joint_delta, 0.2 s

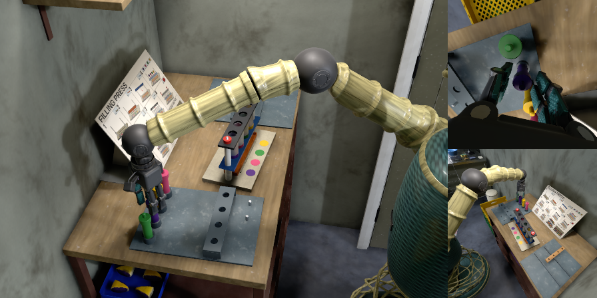R joints 131 -15 22 60 -8 -70 -32, 878 132 108, -1 0 -100, 86 -51 0, 48. Torso joints 476. Camera 405 997 1140, 21 -72 -66, -97 -25 -3

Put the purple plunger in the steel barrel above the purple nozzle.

R499500500499500500500476
